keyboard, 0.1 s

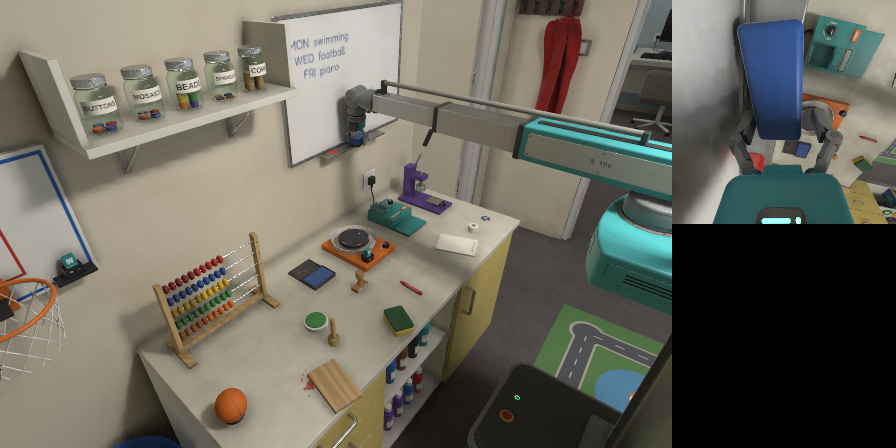R 63 591 1522, 0 98 20, 88 9 -46, 59. Camera 955, -2 54 84, 100 4 0

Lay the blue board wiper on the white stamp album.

> x27
